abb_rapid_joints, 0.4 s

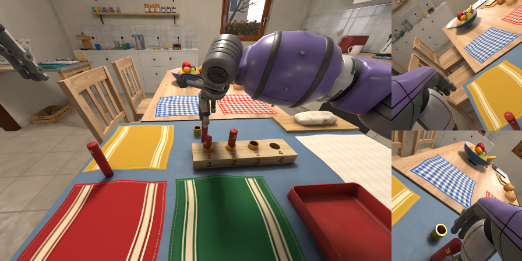R joints 141 30 -88 97 -114 81 -112, 630 -55 96, 1 0 -100, 100 1 1, 38, tips 15 21 125, 24 73 125, 6 73 125, -10 40 66. L joints 155 69 -67 109 90 -103 40, 486 302 267, 0 0 -100, -100 0 0, 96, tips 15 12 123, 21 -106 124, 4 -106 125, -13 -107 122. Torso joints 196. Base. Camera 237 -4 331, 82 -4 -57, -5 -100 0
T_ROB_R: MoveAbsJ [140.8,30.2,-88.2,97.2,-114.2,81.3,-112.2], vmax, fine, tool0;
T_ROB_R: g_MoveTo 37.5;
T_ROB_R: Set_thumb [15.2,20.6,124.5];
T_ROB_R: Set_index [24.1,73.2,125.4];
T_ROB_R: Set_middle [6.3,73.1,125.2];
T_ROB_R: Set_ring [-10.0,40.1,65.6];
T_ROB_L: MoveAbsJ [155.0,68.8,-67.0,109.3,89.8,-102.6,39.6], vmax, fine, tool0;
T_ROB_L: g_MoveTo 96.0;
T_ROB_L: Set_thumb [15.1,12.0,123.1];
T_ROB_L: Set_index [21.1,-105.7,124.2];
T_ROB_L: Set_middle [4.0,-106.2,125.3];
T_ROB_L: Set_ring [-12.5,-106.9,121.5];
Set_torso [195.8];
Set_base [0.0,0.0,0.0];

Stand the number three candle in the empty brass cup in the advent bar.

T_ROB_R: g_MoveTo 24.8;
T_ROB_R: Set_thumb [15.3,27.8,124.5];
T_ROB_R: Set_index [24.1,65.9,125.4];
T_ROB_R: Set_middle [6.3,65.7,125.2];
T_ROB_R: Set_ring [-10.1,40.8,65.0];
Set_base [0.1,0.0,0.0];
